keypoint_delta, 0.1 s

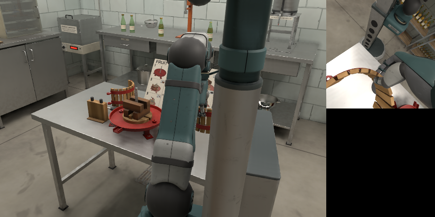R 165 488 968, 23 91 36, -39 42 -82, 9, tips 15 35 124, 21 58 125, 4 59 125. Base. Camera 716, 0 44 90, 100 -1 0

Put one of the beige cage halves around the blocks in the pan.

R479470470494506494502498507t501513495i499491497m500495498
